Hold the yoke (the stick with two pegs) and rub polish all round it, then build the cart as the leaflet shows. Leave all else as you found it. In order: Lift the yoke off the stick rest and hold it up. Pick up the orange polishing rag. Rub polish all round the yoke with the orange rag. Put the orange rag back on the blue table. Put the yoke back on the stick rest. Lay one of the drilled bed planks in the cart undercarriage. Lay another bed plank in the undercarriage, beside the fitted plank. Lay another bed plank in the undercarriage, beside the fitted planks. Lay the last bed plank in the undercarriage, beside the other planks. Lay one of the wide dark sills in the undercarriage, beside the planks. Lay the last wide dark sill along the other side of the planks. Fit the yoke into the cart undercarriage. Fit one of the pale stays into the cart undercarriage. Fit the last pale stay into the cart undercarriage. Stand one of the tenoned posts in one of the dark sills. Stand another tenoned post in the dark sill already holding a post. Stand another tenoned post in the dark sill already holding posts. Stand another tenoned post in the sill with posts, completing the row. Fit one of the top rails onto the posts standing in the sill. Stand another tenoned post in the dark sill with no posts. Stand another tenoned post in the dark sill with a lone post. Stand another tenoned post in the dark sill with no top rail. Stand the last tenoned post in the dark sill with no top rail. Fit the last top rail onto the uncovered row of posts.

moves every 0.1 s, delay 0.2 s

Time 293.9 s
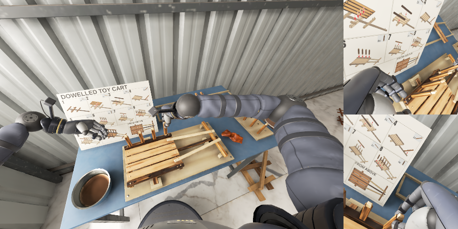C546 R494605337483598494468500595000t514535624i516555626m506545563r490543556l478542551e592563318 L426607323582541460481453414020t515471624i521436626m504436625r488435622l472433610e367579242

hold
R499502501500502500500
R499504502500504500500
R500503502500503500500
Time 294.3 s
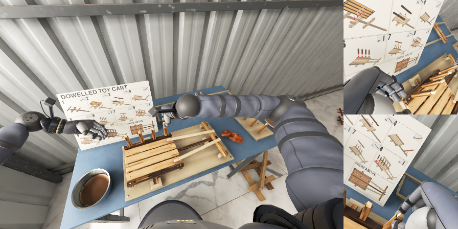C546 R494606337483598495470500595000t515536624i516556626m506545563r490543556l478542551e591564318 L426607323582541460481453414020t515471624i521436626m504436625r488435622l472433610e367579242

R500501501
R500502500
R500504499
R500505500
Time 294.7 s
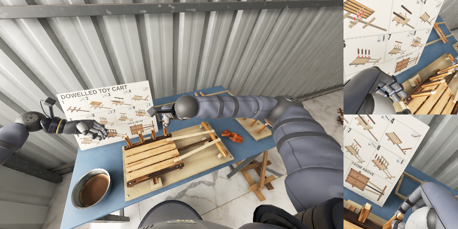C546 R494607338483598495471500596000t515536624i516556626m506545563r490543556l478542551e591564318 L426607323582541460481453414020t515471624i521436626m504436625r488435622l472433610e367579242

R500505500
R501505499
R501505499499500499500
hold
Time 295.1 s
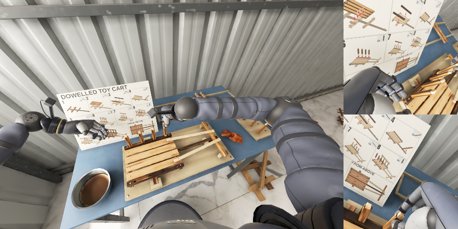C546 R494608338483598496471499596000t516536624i516556626m506545563r490543556l478542551e591565318 L426607323582541460481454414020t515471624i521436626m504436625r488435622l472433610e367579242

hold
R501501499
R501498499
R500495500
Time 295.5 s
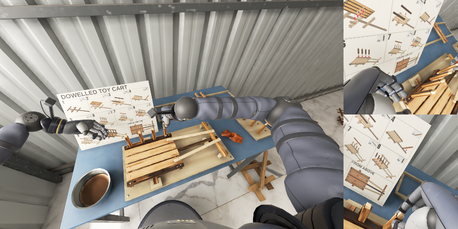C546 R494608338483598495471500596000t516536624i516556626m506545563r490543556l478542551e591565318 L426607323582541460481453414020t515471624i521436626m504436625r488435622l472433610e367579242

R500493500
hold
hold
R500499500
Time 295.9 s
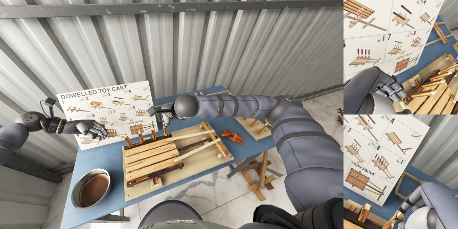C546 R494606338484599495471500596000t516536624i516556626m506545563r490543556l478542551e590564318 L426607323582541460481453414020t515471624i521436626m504436625r488435622l472433610e367579242

hold
hold
R500500499503500501500
R501500499506500502500t500511497i502487495
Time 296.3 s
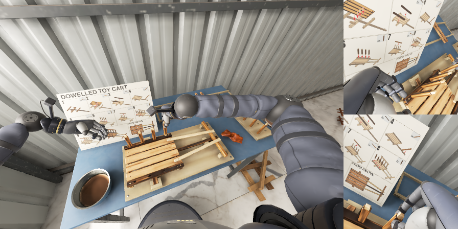C546 R494606338484598495471500596000t516536624i516556626m506545563r490543556l478542551e590564318 L426607323582541460481453414020t515471624i521436626m504436625r488435622l472433610e367579242

R501500499505500502500
hold
Rt501513496
hold
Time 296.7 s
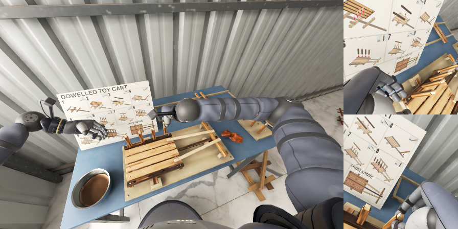C546 R494605338481598501471494596000t515535624i516555626m506545563r490543556l478542551e591565318 L426607323582541460481453414020t515471624i521436626m504436625r488435622l472433610e367579242

R500501500500501500500
R501502498499502500500
R501503497498503499500
R500502498
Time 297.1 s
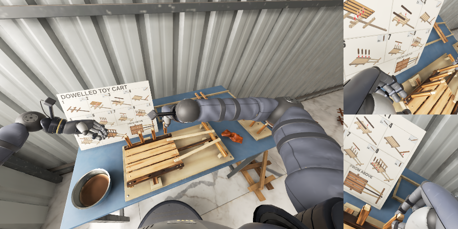C546 R494606337481598501473494596000t514535624i516555626m506545563r490543556l478542551e591565318 L426607323582541460481453414020t515471624i521436626m504436625r488435622l472433610e367579242

R500502500499501500500
R500503500
R500504500
R500505500
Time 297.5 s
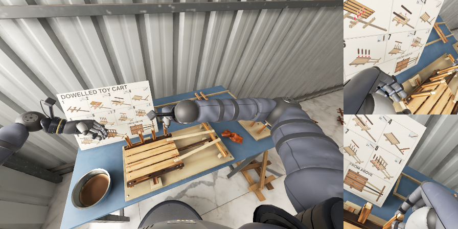C546 R494607337482598499475496597000t514535624i516555626m506545563r490543556l478542551e590566318 L426607323582541460481453414020t515471624i521436626m504436625r488435622l472433610e367579242

R500505500
hold
Rt503512496
hold
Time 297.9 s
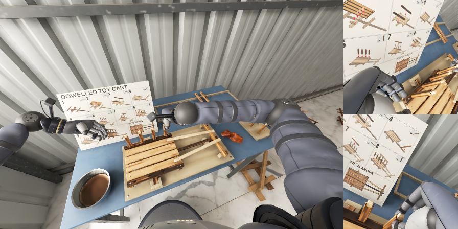C546 R494609337482598499475496597000t514535624i516555626m506545563r490543556l478542551e590567318 L426607323582541460481453414020t515471624i521436626m504436625r488435622l472433610e367579242

hold
R500503500
R500505500e500498500
R500504500e500498500
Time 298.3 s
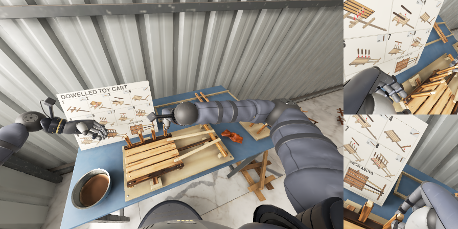C546 R494610337482598499475496597000t515535624i516555626m506545563r490543556l478542551e590567318 L426607323582541460481453414020t515471624i521436626m504436625r488435622l472433610e367579242

Rt501509497i502491497
Rt500503499i500497499
Rt500499500i500501500
Rt500498500i499502500
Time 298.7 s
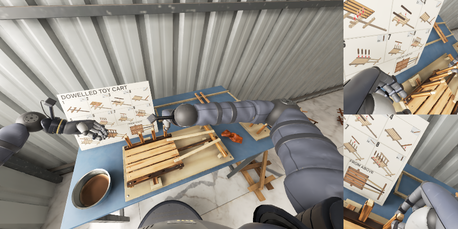C546 R494611337482598499475496597001t515534624i516556626m506545563r490543556l478542551e590567318 L426607323582541460481453414020t515471624i521436626m504436625r488435622l472433610e367579242

Rt500497500i499503500
Rt500496500i499504500
Rt500495500i499507500m500498503r500498504l501498502
Rt500498500m500497505r500499504l501497503
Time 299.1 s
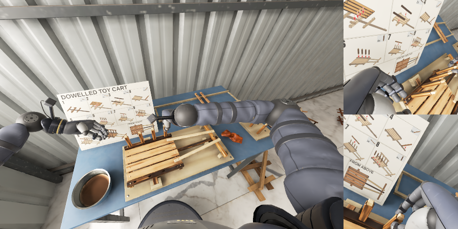C546 R494611337482598499475496597006t515531624i516559626m506545563r490543556l478542551e590567318 L426607323582541460481453414020t515471624i521436626m504436625r488435622l472433610e367579242

Rm500500506r500498507l500499504
Rm500500504l500499503
R501499500r500500503
R501491500m500500502r500500502l500500502
